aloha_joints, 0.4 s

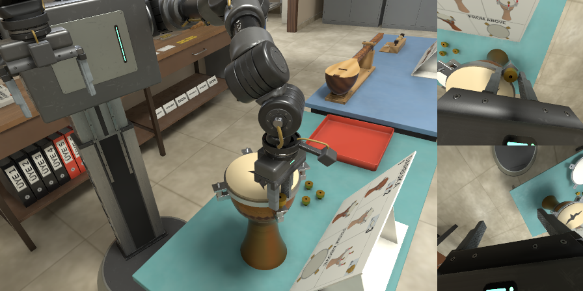R joints 136 25 -95 129 -72 41 -161, 360 -143 545, 0 0 -100, 0 100 0, 110. L joints 103 1 -130 53 -64 33 -25, 665 144 311, 0 0 -100, 18 -98 0, 35. Torso joints 803. Base. Camera 989 -207 780, -69 45 -57, 60 79 -10
[1.790, 0.022, -2.262, 0.927, -1.122, 0.579, -0.428, 0.32, 2.376, 0.437, -1.654, 2.260, -1.263, 0.720, -2.804, 1.00, 0.803, 0.000, 0.000, 0.000]

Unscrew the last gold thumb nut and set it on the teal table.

[1.796, 0.020, -2.281, 0.938, -1.099, 0.586, -1.404, 0.32, 2.375, 0.437, -1.655, 2.261, -1.263, 0.719, -2.803, 1.00, 0.804, 0.000, 0.000, 0.000]
